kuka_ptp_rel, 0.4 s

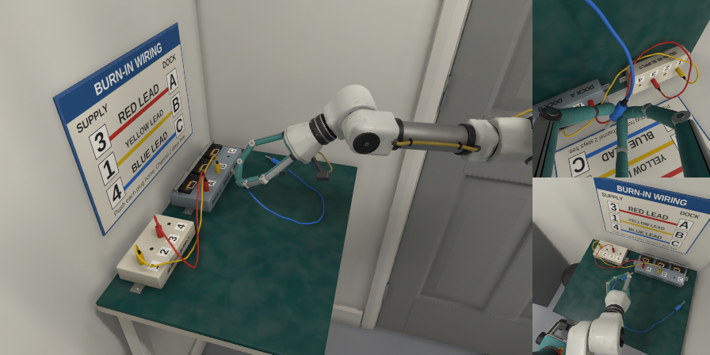R joints -13 39 -3 118 29 -46 -20, 567 -358 140, 77 17 -62, 41 61 68, 7, tips 0 -16 199, 5 5 197, -5 5 197. Torso joints 504. Base. Camera 319 288 669, 22 -76 -60, -96 -28 0

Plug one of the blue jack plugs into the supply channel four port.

PTP_REL {A1 4.86, A2 -20.48, A3 6.26, A4 -0.78, A5 -7.41, A6 -5.59, A7 21.18}
GRIP(9.0)
